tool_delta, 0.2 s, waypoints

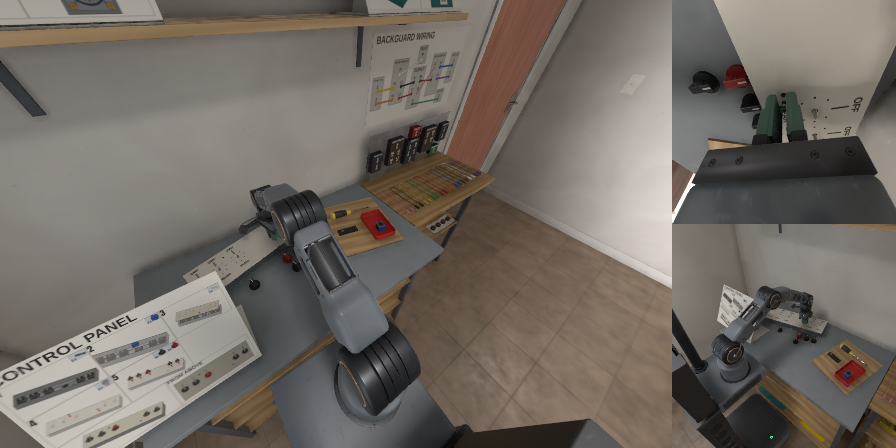R -246 660 602, -1 100 0, -76 -1 66, 9. Base. Camera 750, 0 71 71, 100 0 0

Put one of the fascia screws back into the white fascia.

R500499506500500500491 B500500500
